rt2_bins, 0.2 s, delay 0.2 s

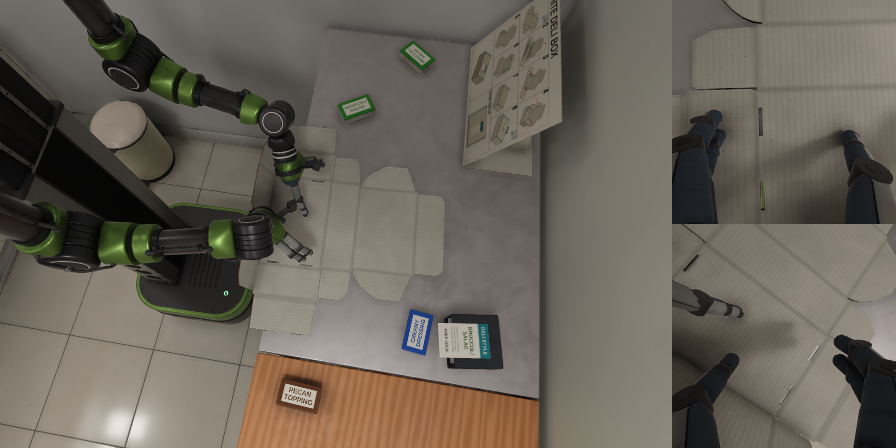R 501 -74 76, 38 12 -92, 66 -73 17, 104, tips 0 -59 147, 12 62 147, -12 62 147. L 518 89 21, 37 -1 -93, -9 -100 -3, 126, tips 0 74 147, 12 -74 147, -12 -73 147. Base. Camera 674 -381 1084, -6 33 -94, 99 14 -2

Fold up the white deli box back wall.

0 117 135 114 123 149 116 36 128 127 128 128 128 128 128 128 128 141 141 134 106 115 116 53 128 123 128 128 133 128 128 132 128 128 128 128
